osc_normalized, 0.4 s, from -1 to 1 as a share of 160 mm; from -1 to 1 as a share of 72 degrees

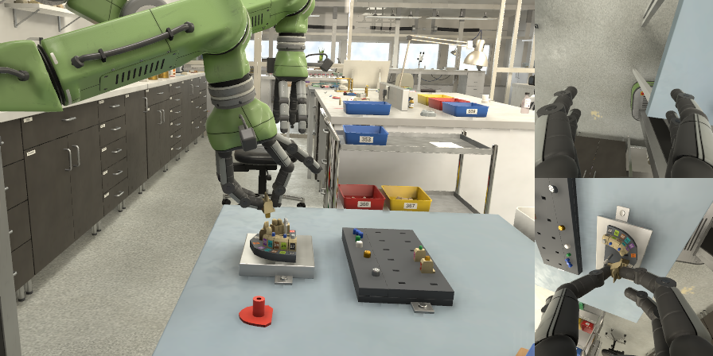R 359 -41 95, 23 21 -95, -96 -9 -25, 8, tips 18 -23 147, 18 1 142, -18 8 146, -18 -99 132. L 452 332 157, 0 0 -100, 0 -100 0, 126, tips 18 74 147, 18 -74 147, -18 -74 147, -18 74 147. Base. Camera 307 -755 298, 9 97 -24, 100 -9 2

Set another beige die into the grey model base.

[-0.042, -0.001, -0.112, -0.001, -0.004, 0.018, 1.00, 0.000, 0.000, 0.000, 0.000, 0.000, 0.000, 0.000, 0.000, 0.000, 0.000, 0.000, 0.000, 0.003, -0.001, -0.001, 0.000, 0.000, 0.000, -1.00, 0.000, 0.000, 0.000, 0.000, 0.000, 0.000, 0.000, 0.000, 0.000, 0.000, 0.000, 0.000, 0.000, 0.000, 0.000]
